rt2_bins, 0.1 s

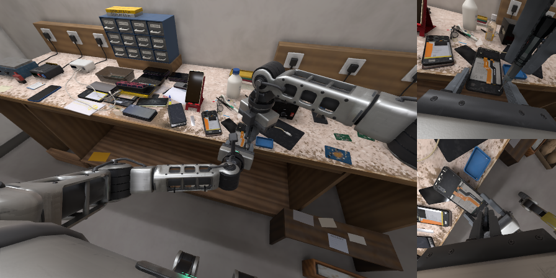R 505 -21 114, 0 0 -100, -66 -75 0, 11. L 526 6 38, 92 -9 -37, -10 -99 -1, 74. Camera 116 21 508, 64 18 -75, 27 -96 0

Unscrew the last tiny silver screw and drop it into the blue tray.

0 128 128 128 128 128 172 255 128 128 128 128 128 128 106
